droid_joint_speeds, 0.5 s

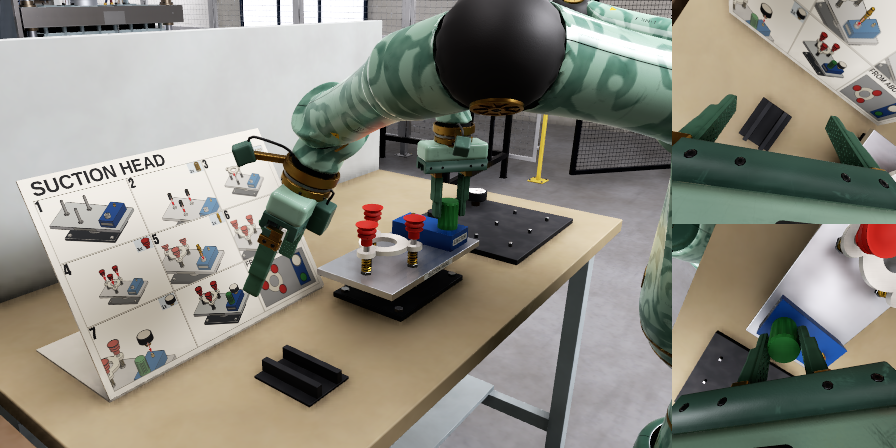R joints 113 7 -116 88 130 -80 141, 478 -2 131, 0 0 -100, 69 72 0, 34. L joints -51 121 43 102 -118 65 45, 551 393 153, 37 12 -92, 31 -95 0, 110. Torso joints 313. Base. Camera 75 951 482, 52 -78 -35, -83 -56 0

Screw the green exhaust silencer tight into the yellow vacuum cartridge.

[0.01, 0.00, 0.00, 0.00, 0.00, 0.00, 0.04, 0.58, 0.00, 0.00, 0.00, 0.00, 0.00, 0.00, 0.00, 0.00, 0.000, 0.000, 0.000, 0.000]
